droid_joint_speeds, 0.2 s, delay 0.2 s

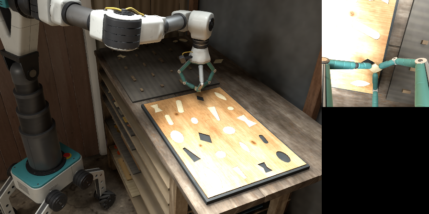R joints 85 101 -94 109 87 -81 -31, 344 -647 27, -3 -2 -100, 77 63 -3, 23, tips 0 -18 167, 15 9 167, -16 9 167. Torso joints 337. Base. Camera -651 -1197 716, 67 49 -56, 59 -81 0

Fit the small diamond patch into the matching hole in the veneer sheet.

[-0.04, -0.01, -0.04, -0.02, -0.01, 0.08, -0.01, 0.96, 0.000, 0.005, -0.004, 0.000, 0.000, 0.000, 0.002, -0.005, 0.003, 0.000, 0.000, 0.000, 0.00]
